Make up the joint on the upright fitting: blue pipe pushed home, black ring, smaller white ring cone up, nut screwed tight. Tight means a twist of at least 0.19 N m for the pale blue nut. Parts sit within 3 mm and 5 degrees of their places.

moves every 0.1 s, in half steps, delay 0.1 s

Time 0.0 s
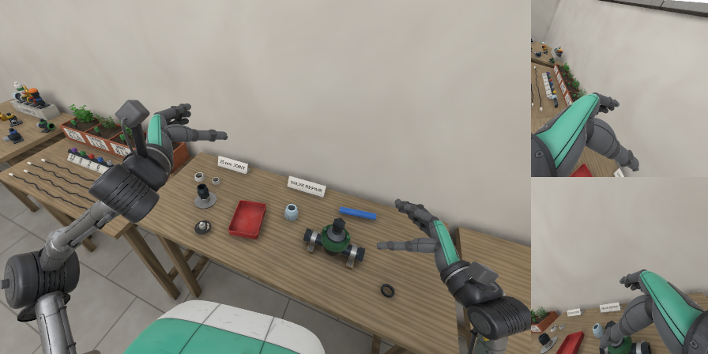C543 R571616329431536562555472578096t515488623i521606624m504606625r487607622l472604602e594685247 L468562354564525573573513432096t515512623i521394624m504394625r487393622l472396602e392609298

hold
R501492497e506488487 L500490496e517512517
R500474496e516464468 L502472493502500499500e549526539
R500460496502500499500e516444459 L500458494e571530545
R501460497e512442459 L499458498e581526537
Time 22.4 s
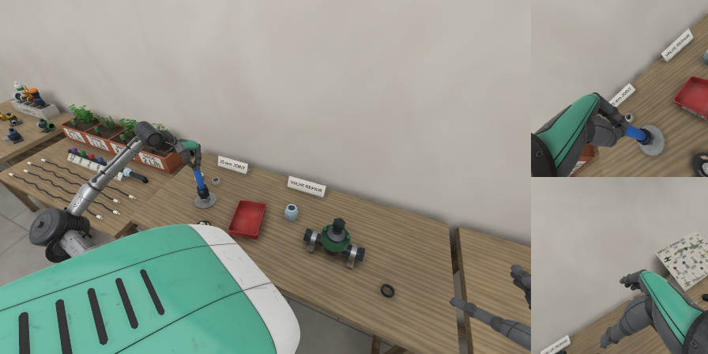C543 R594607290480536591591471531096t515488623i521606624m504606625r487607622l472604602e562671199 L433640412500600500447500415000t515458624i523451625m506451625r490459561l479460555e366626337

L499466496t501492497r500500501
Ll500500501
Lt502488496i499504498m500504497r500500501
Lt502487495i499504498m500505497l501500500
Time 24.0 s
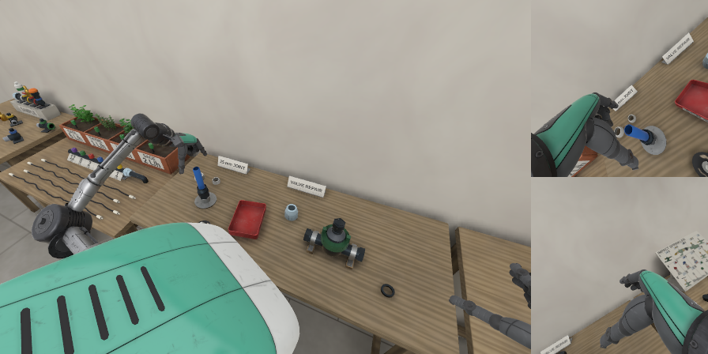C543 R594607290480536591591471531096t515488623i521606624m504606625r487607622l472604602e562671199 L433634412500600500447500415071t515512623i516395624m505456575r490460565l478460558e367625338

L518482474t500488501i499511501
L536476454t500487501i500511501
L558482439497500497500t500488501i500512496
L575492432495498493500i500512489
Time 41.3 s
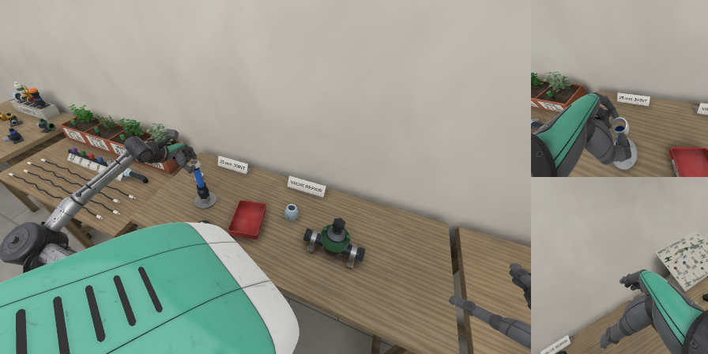C543 R594607290480536591591471531096t515488623i521606624m504606625r487607622l472604602e561670199 L433640413551586506512499401019t517477607i517431608m506455564r490458558l478459553e359625324

L500506500498500501500
hold
hold
hold
L500504500503500501500
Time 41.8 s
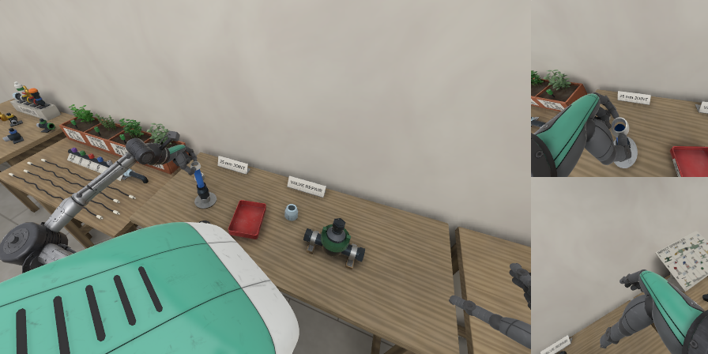C543 R594607290480536591591471531096t515488623i521606624m504606625r487607622l472604602e561670199 L433641413551586505513499401019t517477607i517431608m506455564r490458558l478459553e359625323

L500510500503500503500
L499512498503500501500
L500512500
L500516500
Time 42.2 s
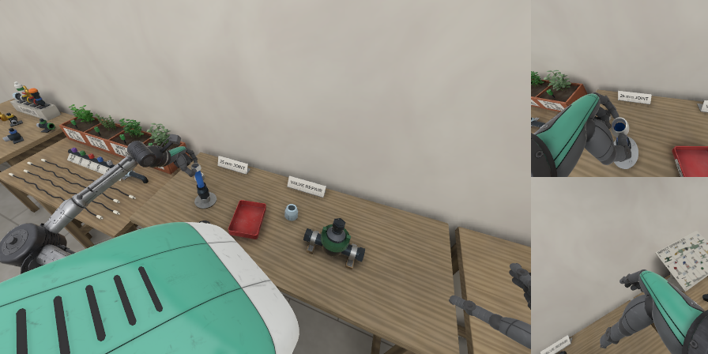C543 R594607290480536591591471531096t515488623i521606624m504606625r487607622l472604602e561670199 L433643413550587507512500401019t517477607i517431608m506455564r490458558l478459553e359625322

L500522500
L500536500
L500550500e496504489
L500554500e496508491
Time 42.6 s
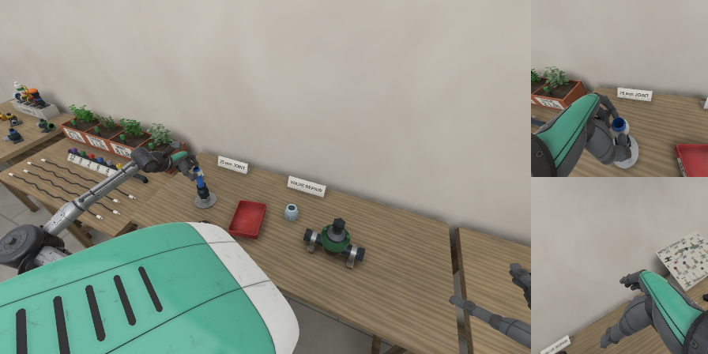C543 R594607290480536591591471531096t515488623i521606624m504606625r487607622l472604602e561670199 L433650413550586507513501401019t517477607i517431608m506455564r490458558l478459553e358624321

L500554500
L500548500
L500544500
L500532500
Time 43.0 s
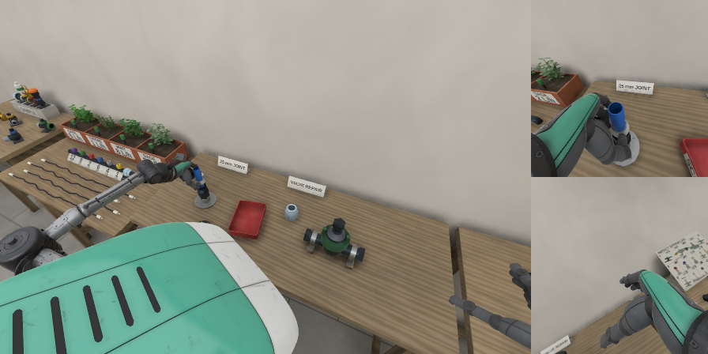C543 R594607290480536591591471531096t515488623i521606624m504606625r487607622l472604602e561670199 L433661413550586507512501401019t517477607i517431608m506455564r490458558l478459553e358625320

L500522500
hold
L500502500
hold
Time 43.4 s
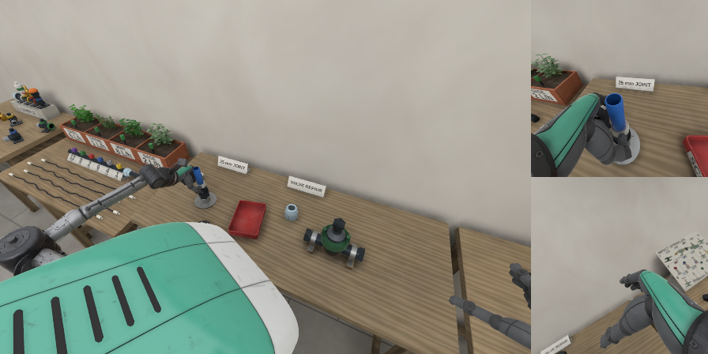C543 R594607290480536591591471531096t515488623i521606624m504606625r487607622l472604602e561670199 L433665413550586507512501401019t517477607i517431608m506455564r490458558l478459553e358625319

hold
Lt499499500i500503499
L500500500t499500500i500501500
Lt500501500i500499500
Lt500502500i500498500
Lt500503500i500497500
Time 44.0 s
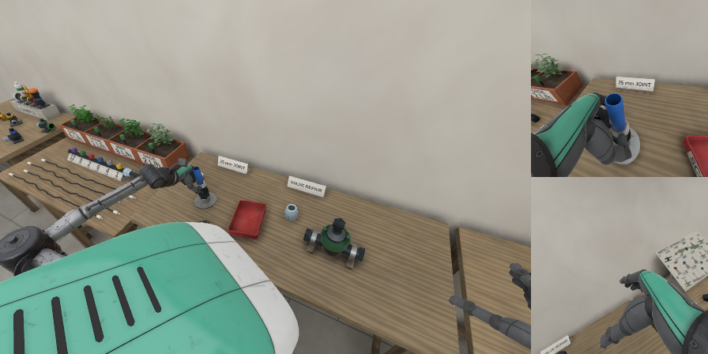C543 R594607290480536591591471531096t515488623i521606624m504606625r487607622l472604602e561670198 L433665413550587507513501401019t517477607i517431608m506455564r490458558l478459553e358625319

Lt500504500i500496500
Lt499505500i499493499m500501504r500500503l500500502
Lm500501507r500500504
Lm500501507r500501503l501502505
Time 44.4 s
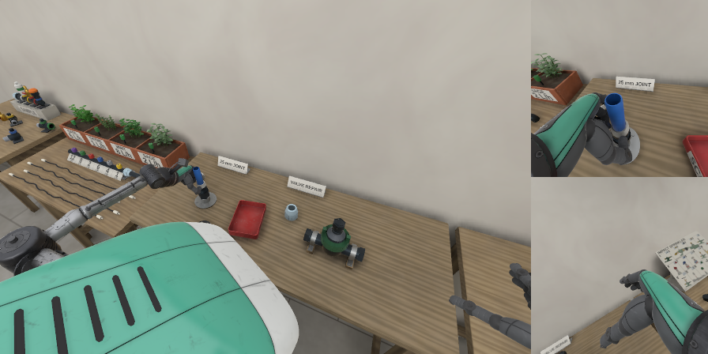C543 R594607290480536591591471531096t515488623i521606624m504606625r487607622l472604602e561670199 L433665413550587507513501401026t517482607i517426608m506455565r490458558l478459553e358625319

Lm500500506r500500502
L496494500r500500502l501501504
L491486499r500500502l500500502
L482470498m500500501r500500502l500500502
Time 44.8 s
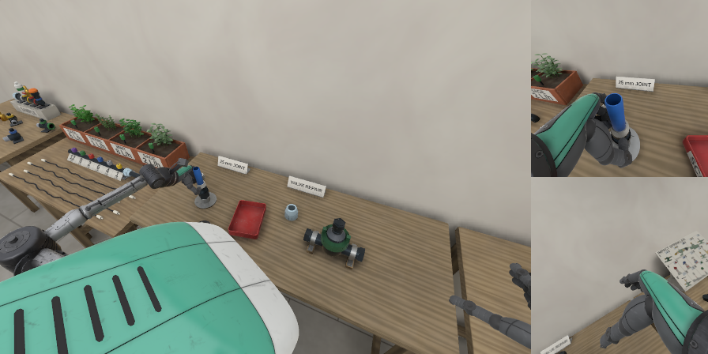C543 R594607290480536591591471531096t515488623i521606624m504606625r487607622l472604602e561670199 L433665413550587507512501401029t516484607i516422607m506456573r490459562l479461558e358625319

L471450496r500500502
L461434494r500500502e494508479
L458426493e495510481
L463430493r500501501e498506488
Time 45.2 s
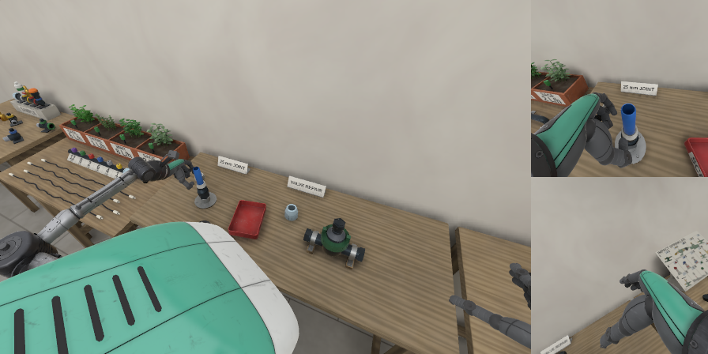C543 R594607290480536591591471531096t515488623i521606624m504606625r487607622l472604602e561670198 L427655413550586507513501401029t516484607i516422607m506456574r490459565l479461560e357625316

L468446495r500501501e500502496
L480464497e499504496
L491482499
hold
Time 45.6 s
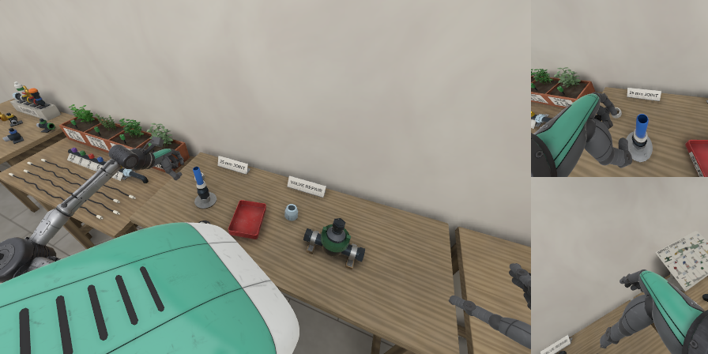C543 R594607290480536591591472531096t515488623i521606624m504606625r487607622l472604602e561670199 L420643412550586507513501401029t516484607i516422607m506456574r490460566l479461560e356627314

hold
hold
hold
hold
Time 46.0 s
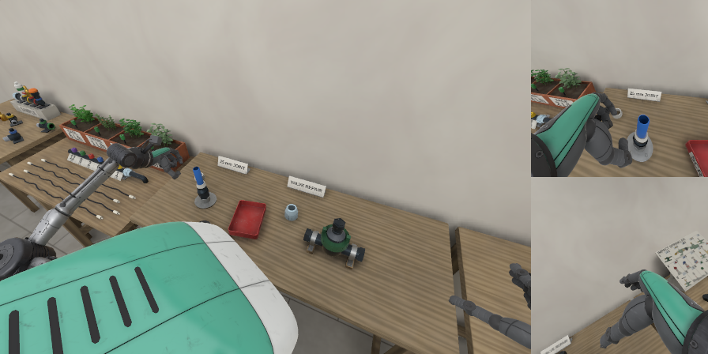C543 R594607290480536591591471531096t515488623i521606624m504606625r487607622l472604602e561670198 L420643412550586507513501401029t516484607i516422607m506456574r490460566l479461560e356626314

Lt501501504i500497506m500500505
Lt502508512i501488514m499496522
Lt501518516i502478516m498473543
Lt498525512i504477510m499448545
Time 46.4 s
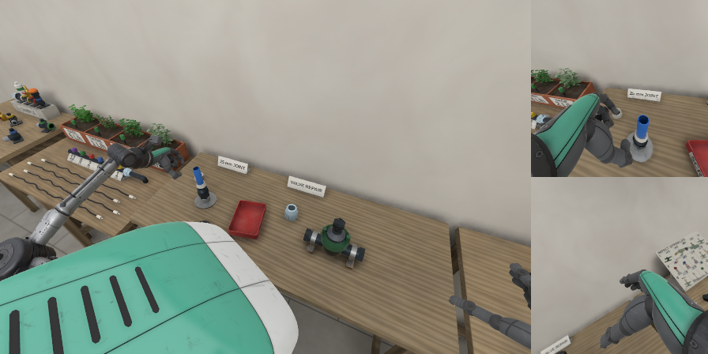C543 R594607290480536591591471531096t515488623i521606624m504606625r487607622l472604602e561670198 L420643412550586507513501401038t517488615i516414618m506456587r490460566l479461560e356626314

Lt499519505i506488504m500444529
Lt499511500i506495500m502463508
Lt499504499i504498500m502482500
hold
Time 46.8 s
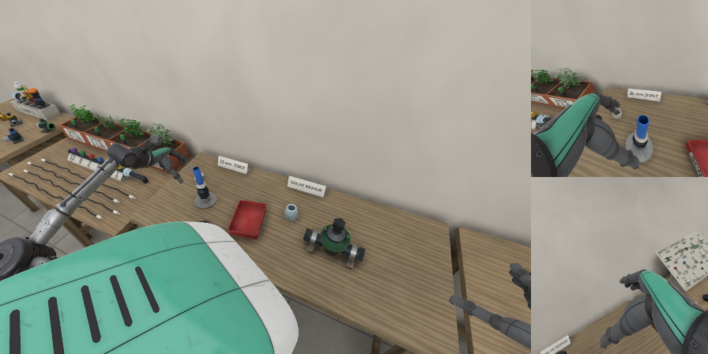C543 R594607290480536591591471531096t515488623i521606624m504606625r487607622l472604602e561670198 L420643412550586507513501401096t516511623i523396625m506399625r490460566l479461560e356626314

hold
hold
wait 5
L519482495t500492501i500504501m500504500
L543468490t500486501i500510501m500509500
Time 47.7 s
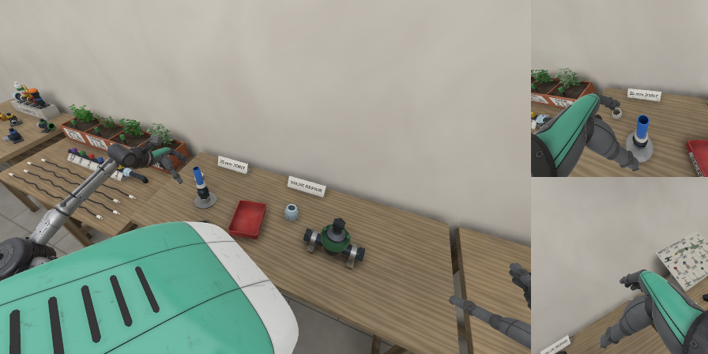C543 R594607290480536591591471531096t515488623i521606624m504606625r487607622l472604602e561670198 L420643412550586507513501401096t515512623i524395625m507394625r490460566l479461560e356626314

L571472483t500485501i500511500m500512500
L592486477501502497500t500488500m500512500
L602500475500502496500t500494500i500507499m500511500e518494547
L605508477t500495500i500501500m500502500
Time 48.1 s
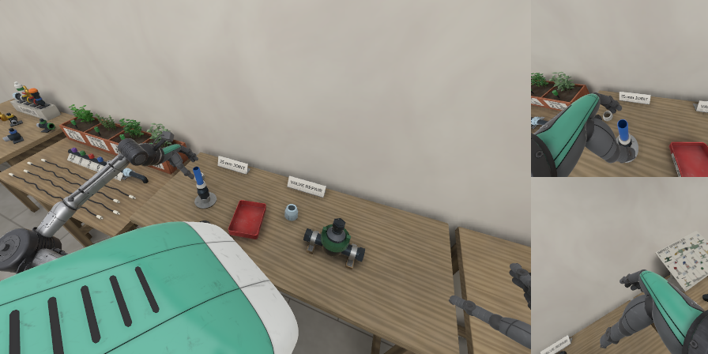C543 R594607290480536591591471531096t515488623i521606624m504606625r487607622l472604602e561670198 L434638408550586507512501401074t515496624i523408626m507406625r490460566l479461560e358624320

L605514477499500498500t500491500i500504500m500503500r500500498l500500498
L602516475500500496500t500499500i500503500m500503500r500499500l501500500
L600522476t500497500i500502500m500503500r500500499
L600526476501502497500t500504500i500502500m500502500r500500501l500500501
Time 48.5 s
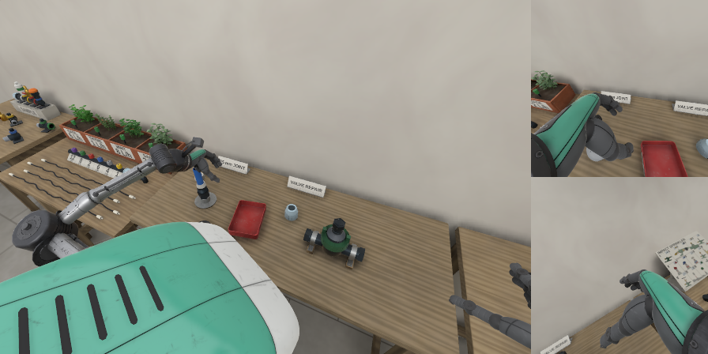C543 R594607290480536591591471531096t515488623i521606624m504606625r487607622l472604602e562670199 L454640404552585507512500401064t515489624i523411625m507411625r490460565l478461559e363622332

L600530476499502498500
L598534477499502496500
L597536479
L597540479501500497500
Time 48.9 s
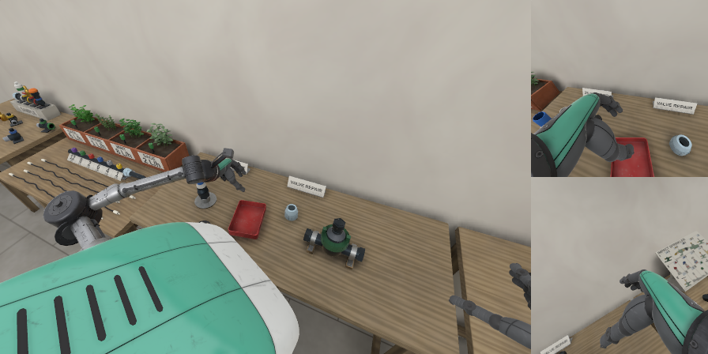C543 R594607290480536591591471531096t515488623i521606624m504606625r487607622l472604602e561670199 L478647398554584506511500401064t515492624i523414625m506413625r490460566l478461560e374621347

L593546479501500497500e572504558
L589550480500500496500e571506550
L582554483e570512543
L573562484499502498500e568520536
